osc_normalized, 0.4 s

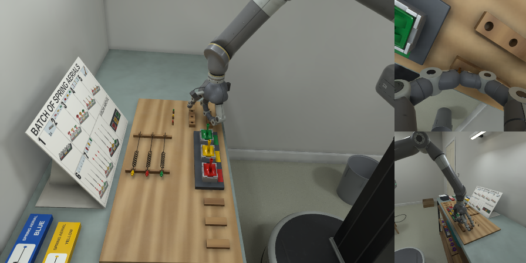R 609 -269 42, 0 0 -100, 41 -91 0, 0, tips 0 -12 157, 30 116 163, 0 7 159, -30 115 165. Base. Camera 795 675 708, -12 -79 -60, -99 8 8

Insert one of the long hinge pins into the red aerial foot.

[-0.004, 0.021, 0.211, 0.001, -0.036, 0.000, 1.00, 0.000, 0.010, 0.004, 0.000, 0.000, 0.000, 0.000, -0.007, 0.003, 0.000, -0.004, 0.006, 0.000, 0.000, 0.000]
